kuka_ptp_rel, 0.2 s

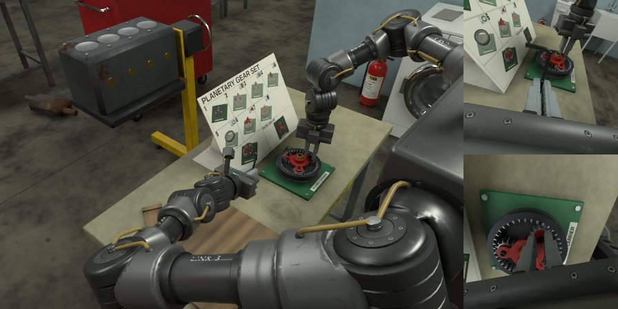R joints 86 42 -114 103 -65 -8 35, 478 -311 68, 0 0 -100, -91 -42 0, 15. L joints 61 30 -94 100 -9 -1 -120, 510 -47 143, 19 -91 -37, -98 -21 0, 5. Torso joints 822. Base. Camera 45 527 821, 53 -56 -64, -72 -69 1

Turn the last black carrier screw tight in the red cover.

R: PTP_REL {A1 0.97, A2 -0.39, A3 -1.65, A4 0.06, A5 1.02, A6 0.52, A7 -22.86}
L: GRIP(0.0)
